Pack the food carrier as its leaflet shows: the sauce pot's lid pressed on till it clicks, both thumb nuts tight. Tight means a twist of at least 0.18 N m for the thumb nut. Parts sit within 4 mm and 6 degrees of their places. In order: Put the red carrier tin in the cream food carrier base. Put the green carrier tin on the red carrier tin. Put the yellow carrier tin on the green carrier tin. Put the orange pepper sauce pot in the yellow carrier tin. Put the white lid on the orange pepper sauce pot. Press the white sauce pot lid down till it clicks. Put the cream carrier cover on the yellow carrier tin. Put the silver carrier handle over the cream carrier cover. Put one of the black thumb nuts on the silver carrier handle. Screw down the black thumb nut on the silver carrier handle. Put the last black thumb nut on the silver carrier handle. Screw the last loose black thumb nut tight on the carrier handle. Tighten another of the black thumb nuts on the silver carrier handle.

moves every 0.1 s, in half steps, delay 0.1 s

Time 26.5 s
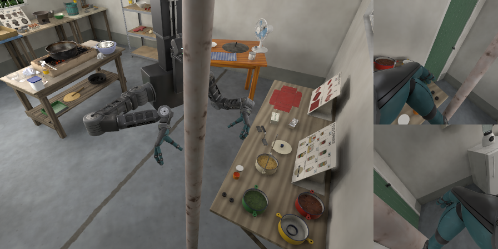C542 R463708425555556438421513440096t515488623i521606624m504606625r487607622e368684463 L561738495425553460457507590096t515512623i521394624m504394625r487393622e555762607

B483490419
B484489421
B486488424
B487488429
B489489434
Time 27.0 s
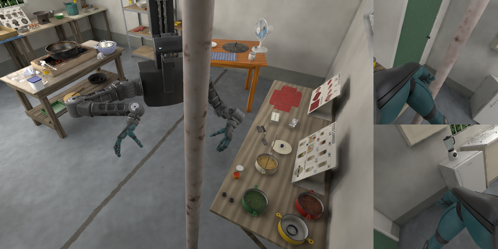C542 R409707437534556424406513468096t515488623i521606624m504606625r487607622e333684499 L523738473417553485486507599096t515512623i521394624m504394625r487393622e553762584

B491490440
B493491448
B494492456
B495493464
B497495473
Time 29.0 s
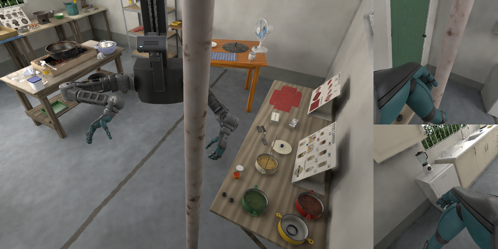C542 R378707452518556419402513486096t515488623i521606624m504606625r487607622e313684531 L529738455434572478480511597053t515488625i521419626m504419625r488419622e557755566

L598496472499472477500t500490500i500505500m500505500r500505500
L598496470499472477500t500498500i500506500m500505500r500505500
L598496470498474475500t500497500
L598498470498474475500t500497499i500503499m500502499
L600498471496472476500t501484497i500509498m500505499
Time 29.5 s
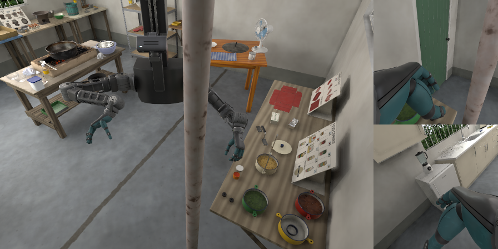C542 R378707452518556419402513487096t515488623i521606624m504606625r487607622e313684531 L556737447458583464460519590036t515479624i521429625m504428625r488428622e564750563

L598498470497472478500t500496500i500503500m500501500
L598498470499474477500t501490498i500506499m500504499
L598498470498474475500t499507502i500495501m500498501
L598498470498472475500t499507501
L596500471498472475500
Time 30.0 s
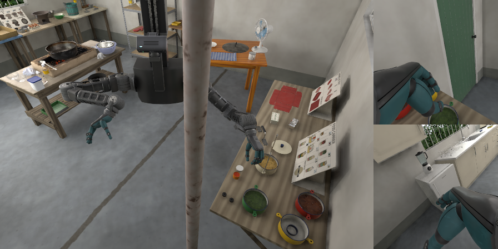C542 R378708452518556419402513487096t515488623i521606624m504606625r487607622e313684531 L587737438490589455443532576032t515476624i521429625m504429626r488428622e568745558

L597500468496474476500t500503500
L597500468497474478500
L597500468499472477500
L597502468498472475500
L597502468496474476500
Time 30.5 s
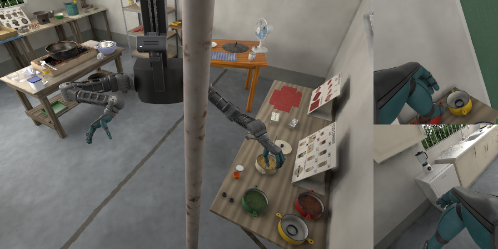C542 R378707451518556419402513487096t515488623i521606624m504606625r487607622e313684531 L614737429520587455435546561034t515477624i521429625m504429626r488428622e570741549

L597502468498474475500
L599502468499472477500
L599502468497472478500
L597504468496472476500
L593504469499474477500
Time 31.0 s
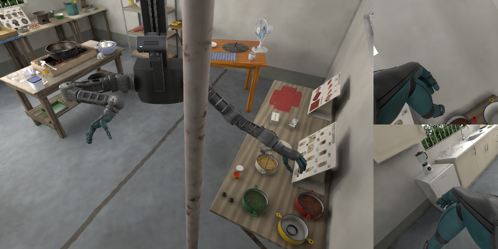C542 R378708452518556419402513487096t515488623i521606624m504606625r487607622e313684531 L641737421548579462434561544034t515478624i521429625m504429626r488428622e567736534

L577504473498478482500
L556504478498484486500
L527504487499492490500
L507502496
hold
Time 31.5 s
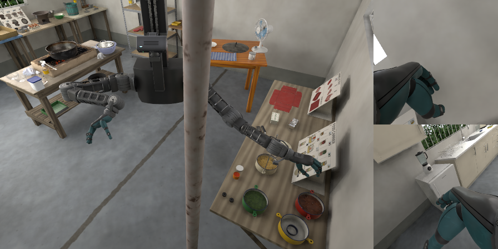C542 R378708452518556419402513487096t515488623i521606624m504606625r487607622e313684531 L652737417558574466436567537034t515478624i521429625m504429626r488428622e565729522

hold
hold
R500506500e500506500 L500506500e503504501
R500516500e500516500 L500516500e503514501
R500528500e500528500 L500530500e503528501
R500538500e500538500 L500538500e500538500
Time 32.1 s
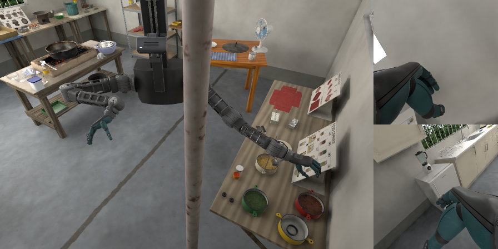C542 R378711451518556419402513487096t515488623i521606624m504606625r487607622e313687531 L652741417558574466436567537034t515478624i521429625m504429626r488428622e565732522

R500548500e500544500 L500548500e500542500
R500550500e500546500 L500550500e498542501
R500546500e500542500 L500546500e500542500
R500544500e500542500 L500544500e500542500
R500540500e500542500 L500540500e500542500
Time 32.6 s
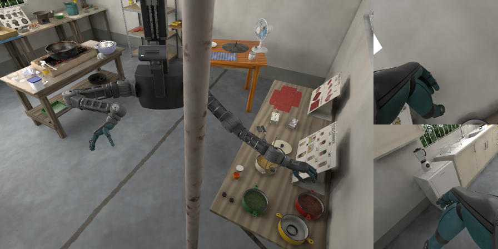C542 R378724451518556419402513487096t515488623i521606624m504606625r487607622e313699531 L652753417558574466436567537034t515478624i521429625m504429626r488428622e565743523

R500540500e500542500 L500540500e500542500
R500542500e500542500 L500542500e500542500
R500544500e500542500 L500544500e500542500
R500540500e500540500 L500540500e500540500
R500540500e500540500 L500540500e500540500
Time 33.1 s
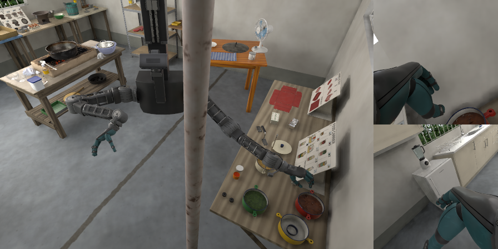C542 R378736451518556419402513487096t515488623i521606624m504606625r487607622e313710531 L652766417558574466436567537034t515478624i521429625m504429626r488428622e565754523

R500540500e500540500 L500540500e500540500
R500540500e500540500 L500540500e500540500
R500538500e500540500 L500538500e500540500
R500538500e500540500 L500538500e500540500
R500540500e500540500 L500540500e500540500
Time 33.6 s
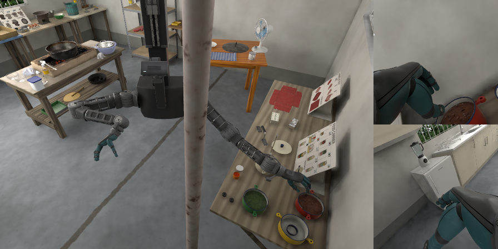C542 R378746451518556419402513487096t515488623i521606624m504606625r487607622e313721531 L652776417558574466436567537034t515478624i521429625m504429626r488428622e565765523

R500540500e500540500 L500540500e500540500
R500536500e500538500 L500536500e500540500
R500528500e500536500 L500528500e502538499
R500516500e500524500 L500516500e502526499
R500506500
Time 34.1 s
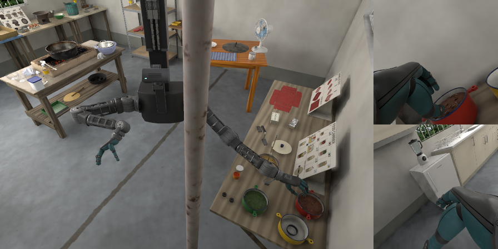C542 R378754452518556419402513487096t515488623i521606624m504606625r487607622e313730531 L652783417558574466436567537034t515478624i521429625m504429626r488428622e565775522

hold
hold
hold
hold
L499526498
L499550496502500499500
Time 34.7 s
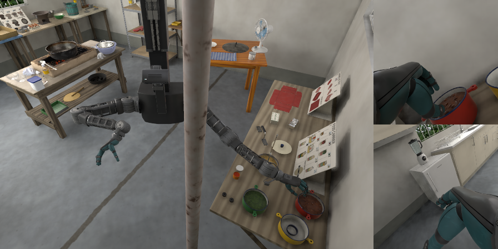C542 R378754451518556419402513487096t515488623i521606624m504606625r487607622e313730531 L652785417558574466436567537034t515478624i521429625m504429626r488428622e565775522

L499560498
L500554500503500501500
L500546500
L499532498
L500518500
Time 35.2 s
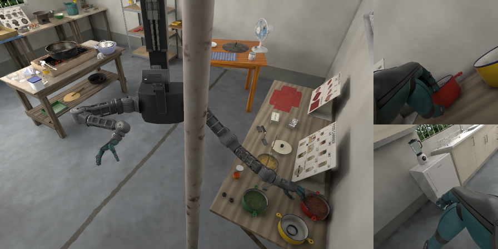C542 R378754451518556419402513487096t515488623i521606624m504606625r487607622e313730531 L652797417558575467436567538034t515478624i521429625m504429626r488428622e563776521

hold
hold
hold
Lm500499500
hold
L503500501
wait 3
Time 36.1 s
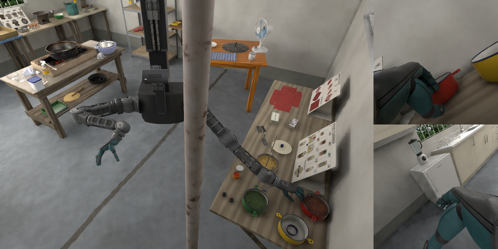C542 R378754451518556419402513487096t515488623i521606624m504606625r487607622e313730531 L652799417558575467436567538034t515478624i521429625m504429625r488428622e562776521

L502484499
L502464499
L503446497499500498500
L503440497
L501446497500502500500
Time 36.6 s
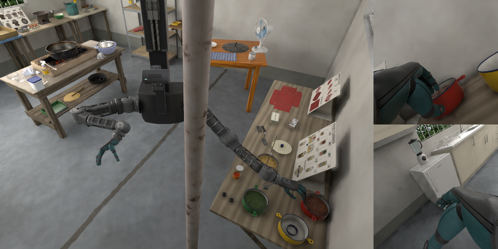C542 R378754451518556419402513487096t515488623i521606624m504606625r487607622e313730531 L652789417559574467436567538034t515478624i521429625m504428625r488428622e564775521

L499460498
L500478500
hold
L500500500
hold
hold
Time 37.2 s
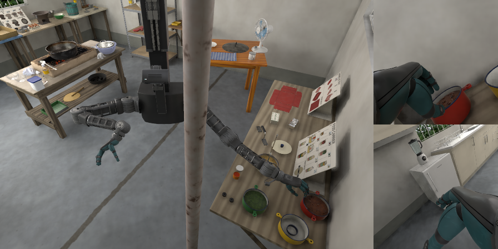C542 R378754451518556419402513487096t515488623i521606624m504606625r487607622e313730531 L652783416558574467436567538034t515478624i521429625m504428625r488428622e565774521

hold
R500498500 L500498500
R500488500e500488500 L500490500e503488501
R500474500e500474500 L500476500e503472501
R500464500e500462500 L500462500e501460502
R500454500e500456500 L500454500e500456500
R500446500e500452500 L500444500e502454499
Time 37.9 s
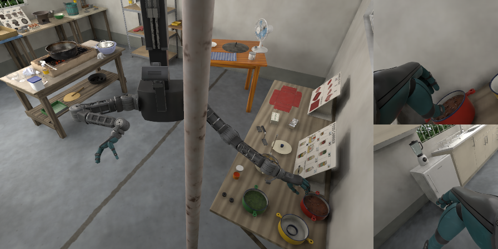C542 R378744452518556419402513487096t515488623i521606624m504606625r487607622e313723531 L652774416558574467436567538034t515478624i521429625m504428625r488428622e565766521

R500448500e500454500 L500448500e502456499
R500456500e500458500 L500456500e500458500
R500458500e500458500 L500460500e500458500
R500458500e500458500 L500460500e500458500
R500458500e500460500 L500458500e500458500
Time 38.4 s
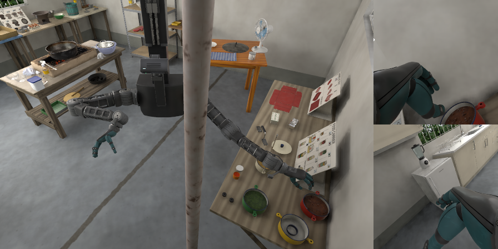C542 R378732452518556419402513487096t515488623i521606624m504606625r487607622e313711531 L652762416558574467436567538034t515478624i521429625m504428625r488428622e565755521

R500458500e500458500 L500458500e500458500
R500460500e500458500 L500460500e500458500
R500460500e500458500 L500460500e500458500
R500458500e500458500 L500458500e500458500
R500460500e500458500 L500458500e500458500
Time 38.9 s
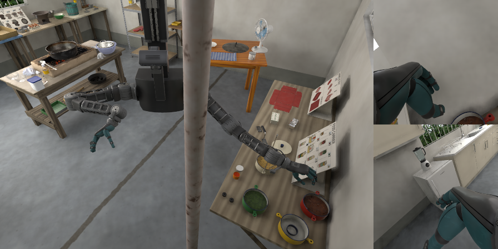C542 R378721452518556419402513487096t515488623i521606624m504606625r487607622e313700531 L652751416558574467436567539034t515478624i521429625m504428625r488428622e565743521

R500458500e500458500 L500458500e500458500
R500462500e500460500 L500462500e500458500
R500472500e500462500 L500472500e498462501
R500484500e500476500 L500486500e498476501
R500494500
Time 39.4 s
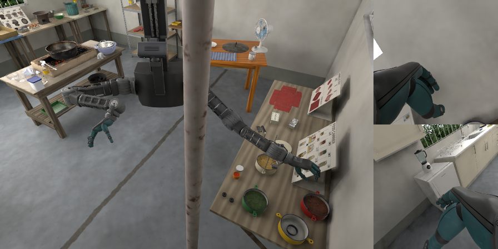C542 R378714451518556419402513487096t515488623i521606624m504606625r487607622e313690531 L652744416558574467436567538034t515478624i521429625m504428625r488428622e565733521

hold
hold
hold
hold
L500498500 B501502495
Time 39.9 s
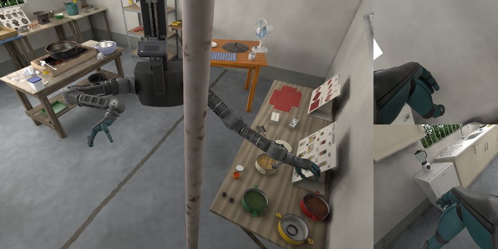C542 R378714452518556419402513487096t515488623i521606624m504606625r487607622e313690531 L652744416558574467436567539034t515478624i521429625m504428625r488428622e565733521

B505509482
B509517464
B513524448
B514528440
B512529441
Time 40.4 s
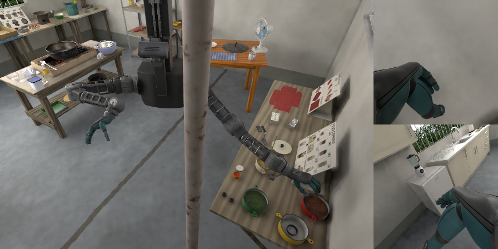C542 R369714459505556417401513503096t515488623i521606624m504606625r487607622e317690545 L634743379552574458444567548034t515478624i521429625m504428625r488428622e565733500

B509525450
B506517466
B502507485
hold
hold
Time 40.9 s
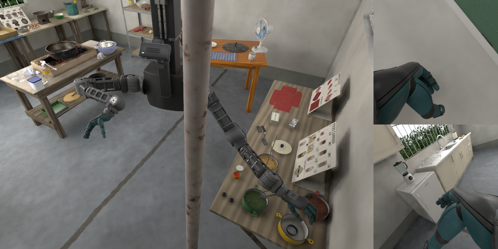C542 R365714464498556417401513511096t515488623i521606624m504606625r487607622e322690557 L623744363548574454448567553034t515478624i521429625m504428625r488428622e564733485

hold
hold
hold
hold
hold
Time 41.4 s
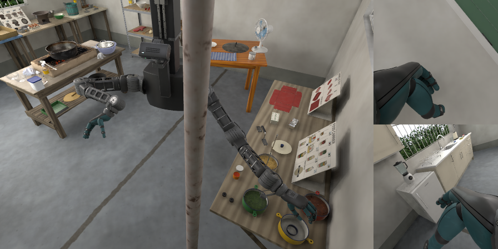C542 R365714464498556417401513511096t515488623i521606624m504606625r487607622e322690556 L623744363548574454448567553034t515478624i521429625m504428625r488428622e564733486

hold
L515512520500496500500
L529526543500492500500
L545538565500488500500
L552544576500484500500
L555550579500484500500
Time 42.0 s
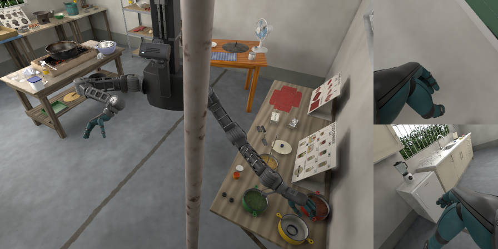C542 R365714464498556417401513511096t515488623i521606624m504606625r487607622e322690556 L630750373551574457444567549034t515478624i521429625m504428625r488428622e569740495

L553554577500484500500
L552560576500484500500
L551564574500482500500
L551568572500482500500
L548570570500484500500e508518537
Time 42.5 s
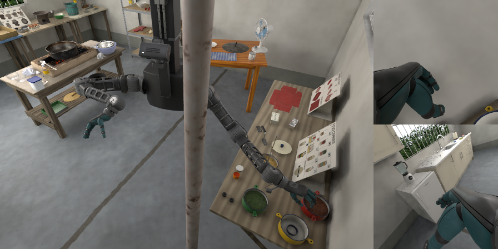C542 R365714464498556417401513511096t515488623i521606624m504606625r487607622e322690556 L646767396558574466436567539034t515478624i521429625m504428625r488428622e572748508

L548572569500484500500e508514531
L549570566499484498500e504512524
L538558551500486500500
L524542536502490499500
L515522520
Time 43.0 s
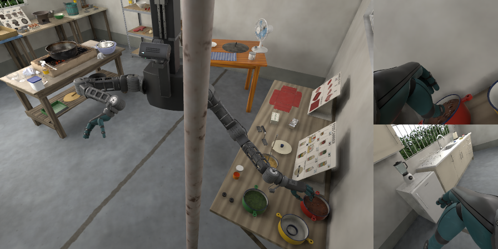C542 R365714464498556417401513511096t515488623i521606624m504606625r487607622e322690556 L657782411561574473433567531034t515478624i521429625m504428625r488428622e573751513

L508510510500498500500
hold
hold
hold
hold
hold
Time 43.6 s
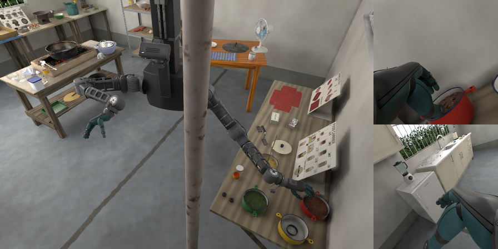C542 R365714464498556417401513511096t515488623i521606624m504606625r487607622e322690556 L658785413562574474432567530034t515478624i521429625m504428625r488428622e573751514

L498500501
hold
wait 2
L501522502500498500500
L502546506
L500554506502498499500
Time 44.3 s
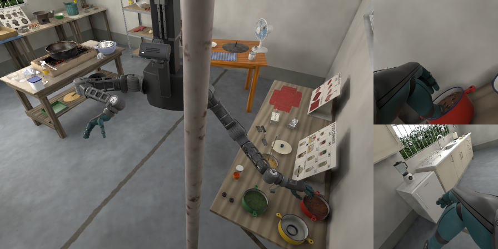C542 R365714464498556417401513511096t515488623i521606624m504606625r487607622e322690556 L658788413562574475432567529034t515478624i521429625m504428625r488428622e572752513

L502550506
L501540504
L501530502
L500516500
hold
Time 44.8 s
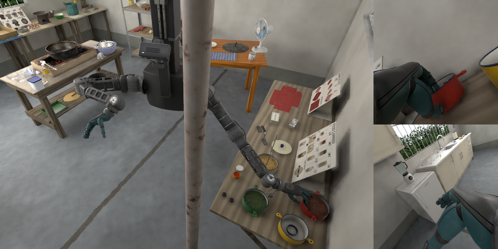C542 R365714464498556417401513511096t515488623i521606624m504606625r487607622e322690556 L658799414563574475432567530034t515478624i521429625m504428625r488428622e570751509

hold
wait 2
Lt500495500i500505500m500505500r500505500
hold
Lt500495500i500506500m500505500r500505500
Lt500496500i500506500m500505500r500505500
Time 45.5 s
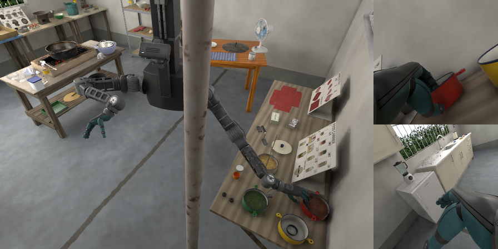C542 R365714464498556417401513511096t515488623i521606624m504606625r487607622e322690556 L658799414563574475432567530026t515473624i521433626m504433625r488432622e570751509

Lt500496500i500506500m500505500r500505500
Lt500496500i500506500m500505500r500505500
Lt500496500i500506500m500505500r500500499
Lt500496500i500506500m500506500r500499499
Lt500496500i500501500m500506500
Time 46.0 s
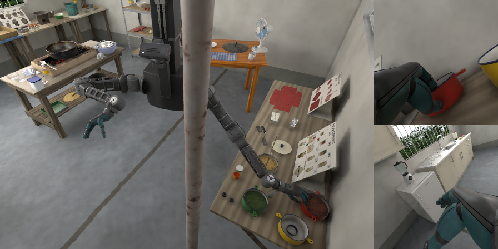C542 R365714464498556417401513511096t515488623i521606624m504606625r487607622e322690556 L659798414563574475432567530011t515467624i521441626m504441626r487436621e570751509

Lt500496500i500500499m500500499
Lt500499500i500504499m500502499
Lt500493498i500508498m500504498
Li499509498
Lt501492497i499509497
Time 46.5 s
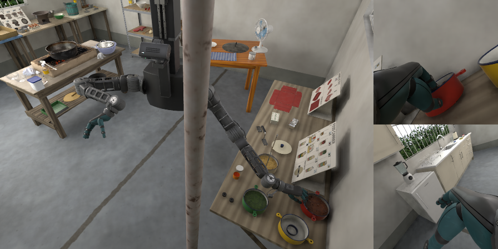C542 R365714464498556417401513511096t515488623i521606624m504606625r487607622e322690556 L659798414563574475432567529006t515464624i521443626m504442625r487435621e570751509

Lt501491497m500504499
Lt501491497i500509497r500501500
Lt501490497i500509497
Lt501490496m500504498
Lt501488496i499510497r500501500
hold
Lt501487495i499511496m501505498r500502500
Lt501486495i499512495
hold
Lt502484494i499513495r500503499
hold
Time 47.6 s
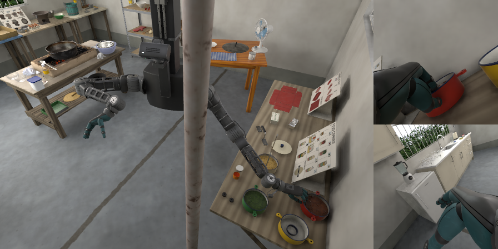C542 R365714464498556417401513511096t515488623i521606624m504606625r487607622e322690556 L658798414563574476432567530003t515462623i521445625m505444625r487437622e570751509

Lt502482493i499513495m500505498
hold
Lt502480492i499515494m500506498r501503499
hold
Lt503478491i499516494r500504499
Lt503477489i499516493
hold
L499500503t503476488i499517492m500507497r501504498
L498480501t503475488i499517492r501505498
L498456501
L499438496t503472487i497516493
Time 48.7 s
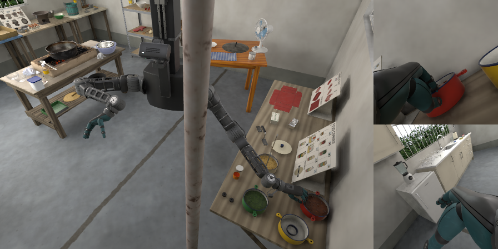C542 R365714464498556417401513511096t515488623i521606624m504606625r487607622e322690556 L658796414562575476431566530001t516463623i524447624m504446624r488438621e571752511

L501440496t502469485
L501464497
Lt502468484i496517492r500505498
hold
Lt503468483i496518491
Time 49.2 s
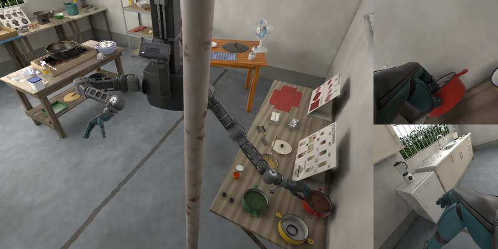C542 R365714464498556417401513511096t515488623i521606624m504606625r487607622e322690556 L658788414562575476431566530000t516462623i523447625m504447624r488438621e572752514

hold
L501496497499500496500
L503494497
hold
hold
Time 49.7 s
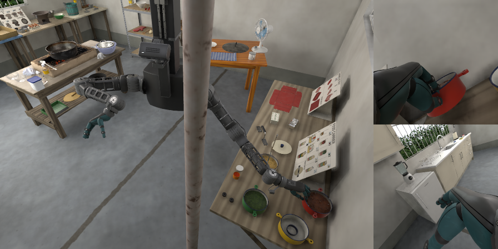C542 R365714464498556417401513511096t515488623i521606624m504606625r487607622e322690556 L658787414562574476432567530000t517462623i524448624m504447624r488438621e572751513

hold
Lr500506497
R502498499 L500494500
R502490499e500490500 L502486499e503488503
R502480499e500480500 L502478499e503478503
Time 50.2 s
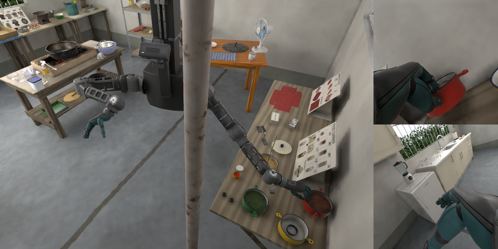C542 R365713464498556417401513511096t515488623i521606624m504606625r487607622e322690556 L658787414562574476432567530000t517462623i524448624m504447624r488439621e572751513

R499472498e500470500 L502468499e501470502
R499466498e500464500 L500460500e501464502
R500456500e500458500 L500452500e501458502
R502450499e500454500 L502444499e501458504
R502448499e500454500 L502444499e501460504
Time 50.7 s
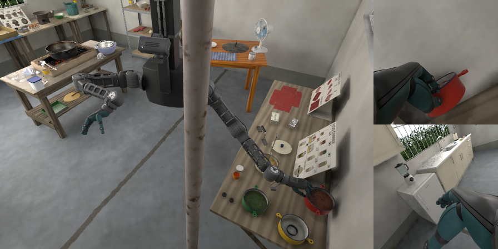C542 R365702464498556417401513511096t515488623i521606624m504606625r487607622e322679556 L658776414562574476432567530000t517462623i524448624m504447624r488439621e573741514

R502454499e500458500 L500450500e501460502
R502456499e500458500 L499452498e501458502
R500460500e500458500 L499456498t502468484i496518491r501506498e500458500
R499460498e500458500 L501454497e500458500
R501458497e500458500 L500454500e501460502
